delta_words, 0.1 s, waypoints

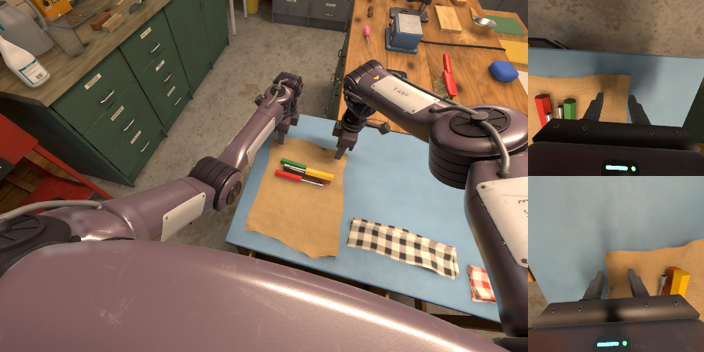R 261 597 461, 0 100 0, -30 0 -95, 43. L 68 601 531, 0 100 0, 30 0 95, 44. Base. Camera 1516, 0 86 51, 100 0 0

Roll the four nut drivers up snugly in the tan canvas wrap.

R down 4 near 4 cw 1 L left 2 down 4 tipaway 0 B500500500
